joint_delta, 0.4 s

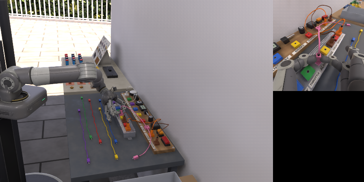R joints -11 80 62 100 105 -130 97, 573 342 63, 74 -38 -55, -46 -89 -1, 7, tips 0 -17 156, 30 95 176, 0 14 159, -30 95 176. Torso joints 773. Base. Camera 910 -1108 863, -15 91 -39, 98 19 6

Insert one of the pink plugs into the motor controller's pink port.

R498496498501505504500493t500520487i500500500m500467476r500500500 T499 B500500500
